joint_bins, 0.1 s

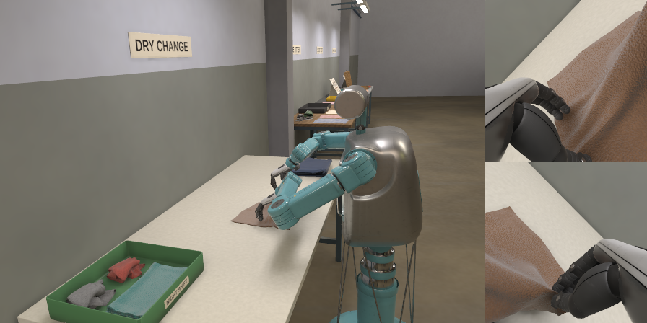R joints 87 46 -87 130 40 -86 85, 480 -152 906, 4 0 -100, 100 -1 4, 0, tips 14 36 125, 22 51 126, 6 51 126. L joints 67 22 -81 115 22 -95 82, 472 33 832, 2 0 -100, -100 2 -2, 65, tips 15 -7 124, 21 -87 126, 4 -87 125. Torso joints 251. Base. Camera 9 1553 1539, 34 -90 -26, -94 -34 -5

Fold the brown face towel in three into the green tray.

128 128 128 128 128 128 128 0 128 128 128 128 128 128 128 128 128 128 127 128 127 128 127 129 184 128 128 128 128 128 128 128 128 128 128 128 128 128
